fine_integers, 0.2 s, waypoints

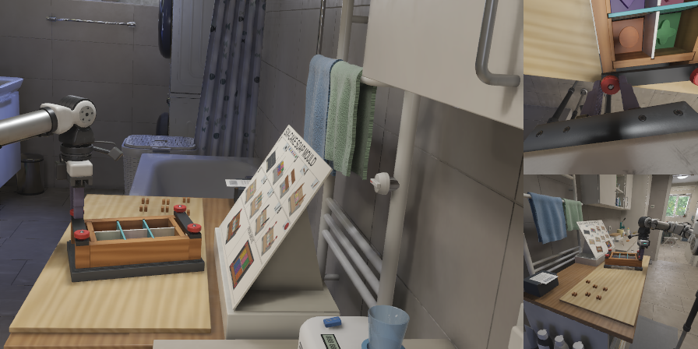R 537 -125 114, 0 0 -100, 35 -94 0, 28. Camera 760 -1424 552, 14 96 -25, 99 -13 7
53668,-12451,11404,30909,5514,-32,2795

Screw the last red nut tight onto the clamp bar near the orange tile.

53671,-12451,11404,31317,-2297,-41,0
